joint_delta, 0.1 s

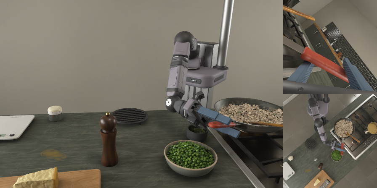R joints -21 67 81 123 73 -21, 580 436 126, 27 96 3, 65 -20 73, 75. Torso joints 883. Camera 1297 633 475, -74 -59 -33, -63 78 1

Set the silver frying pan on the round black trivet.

R499480517492479568461
